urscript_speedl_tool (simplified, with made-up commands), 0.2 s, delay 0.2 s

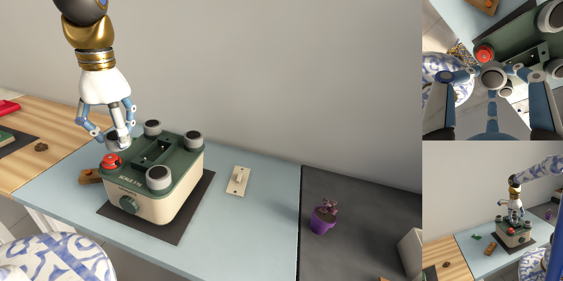R -192 266 386, 1 100 0, 99 -1 14, 46, tips 0 -31 145, 27 15 146, -26 15 146. Base. Camera 495, 3 57 82, 100 -5 0

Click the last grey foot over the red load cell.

speedl(in_tool([0.005, -0.022, 0.035, 0.00, 0.03, 0.03]), a=5)
rq_move(199)
set_thumb([0.000, 0.000, 0.000])
set_index([0.000, 0.000, 0.000])
set_middle([0.000, 0.000, 0.000])
set_base([0.000, 0.000, 0.00])
